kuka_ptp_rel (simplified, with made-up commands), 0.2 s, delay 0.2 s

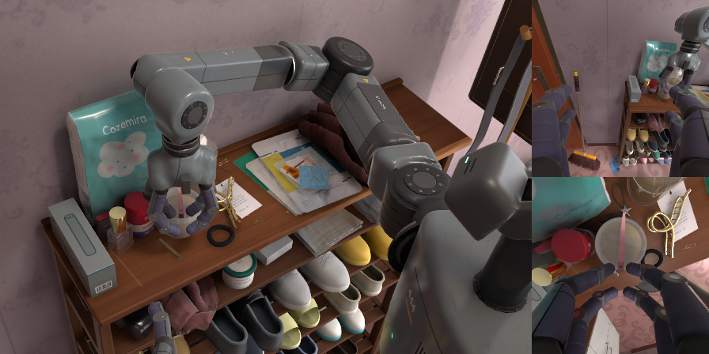R joints 87 85 -68 117 -81 107 27, 448 -326 84, 0 0 -100, -99 -12 0, 17, tips 22 -17 176, 22 18 176, -22 13 175, -22 -14 175. L joints 33 44 -13 121 -89 62 -107, 559 14 220, 41 -86 -30, -90 -44 5, 151, tips 22 88 176, 22 -88 176, -22 -88 176, -22 88 176. Torso joints 652. Camera 458 439 974, -14 -69 -71, -99 11 9

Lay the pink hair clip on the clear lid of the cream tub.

R: PTP_REL {A1 0.99, A2 1.24, A3 1.33, A4 2.27, A5 -0.14, A6 -0.16, A7 0.84}
R: GRIP(42.3)
R: SET_thumb({thumb_x 0.0, thumb_y -7.6, thumb_z -0.2})
R: SET_index({index_x 0.0, index_y 4.8, index_z 0.1})
R: SET_middle({middle_x 0.0, middle_y 7.1, middle_z -0.8})
R: SET_ring({ring_x 0.0, ring_y -6.6, ring_z -0.7})
L: PTP_REL {A1 -0.06, A2 0.06, A3 0.09, A4 0.12, A5 0.03, A6 -0.01, A7 0.04}
